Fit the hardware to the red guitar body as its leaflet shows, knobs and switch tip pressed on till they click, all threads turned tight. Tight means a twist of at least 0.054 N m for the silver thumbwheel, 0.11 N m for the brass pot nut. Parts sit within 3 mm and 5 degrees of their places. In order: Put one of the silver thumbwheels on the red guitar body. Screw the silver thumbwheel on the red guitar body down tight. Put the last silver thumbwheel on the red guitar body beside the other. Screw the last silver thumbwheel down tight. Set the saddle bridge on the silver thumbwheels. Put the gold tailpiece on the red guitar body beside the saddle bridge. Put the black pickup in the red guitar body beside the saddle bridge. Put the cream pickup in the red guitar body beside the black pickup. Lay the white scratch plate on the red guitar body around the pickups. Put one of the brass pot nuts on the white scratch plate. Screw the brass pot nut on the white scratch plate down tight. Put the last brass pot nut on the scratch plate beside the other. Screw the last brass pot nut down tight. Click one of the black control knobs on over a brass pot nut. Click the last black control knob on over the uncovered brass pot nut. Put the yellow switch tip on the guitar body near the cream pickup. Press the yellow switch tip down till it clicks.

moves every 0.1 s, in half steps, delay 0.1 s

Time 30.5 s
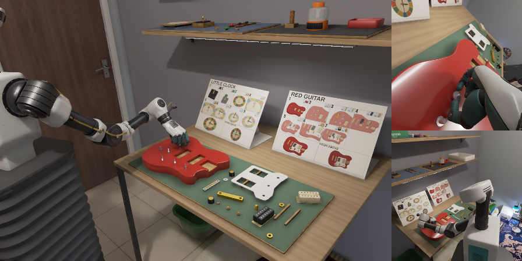C525 R471669575501600500581499441012t517528606i518566608m506544565r490542557l478541552e405626520

Rm500500506r500499507l501498505
R501502496500490500500l500500503
R501502496500454500500l500500503
R501502496499420502500m500500501r500500502
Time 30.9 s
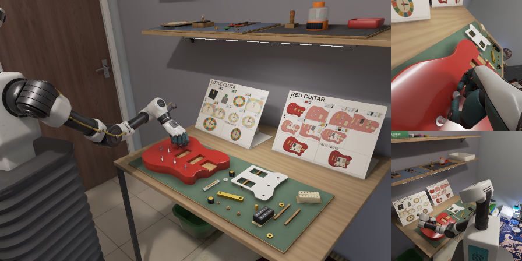C525 R471669575501600500582499443012t517528606i517566608m506543573r490541564l478539558e405626520

R502502494500396500500
R504502495502386501500l501500501
R504504495500382500500
R503502497500380500500
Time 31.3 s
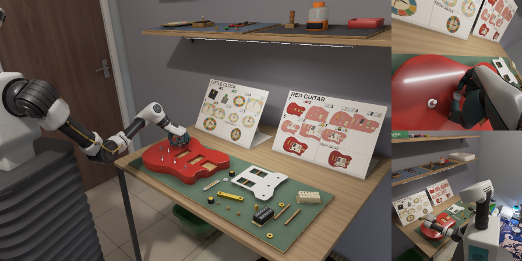C525 R471669575500600500600500510012t517528606i517566608m506543574r490540566l478539559e402638504

R503502497502382501500
R503502497502386501500
R503502497502390501500
R503502497501392503500
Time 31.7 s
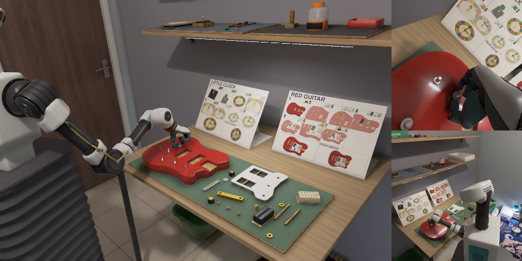C525 R471669575501600499558500582012t517528606i517566608m506543574r490541566l479539560e413640489

R501502496501394503500
R501502498501398503500
R501500498501398503500t501505500i501495500
R501498498501414503500
